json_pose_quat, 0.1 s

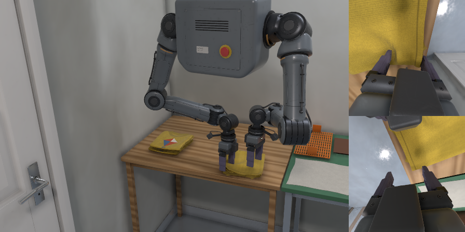R 105 -93 90, -9 0 -100, 100 2 -9, 80. L 112 45 26, -8 0 -100, -100 -2 8, 80. Base. Camera -1193 -651 841, 74 56 -36, 59 -81 -5
{"right": {"position": [0.105, -0.093, 0.090], "rotation": [0.031, -0.698, -0.715, 0.030], "gripper": 0.080}, "left": {"position": [0.112, 0.045, 0.026], "rotation": [0.027, 0.715, -0.698, -0.026], "gripper": 0.080}, "base": [0.000, 0.000, 0.000]}

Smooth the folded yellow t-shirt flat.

{"right": {"position": [0.104, -0.093, 0.090]}, "left": {"position": [0.102, 0.043, 0.025], "rotation": [0.031, 0.714, -0.699, -0.030]}}
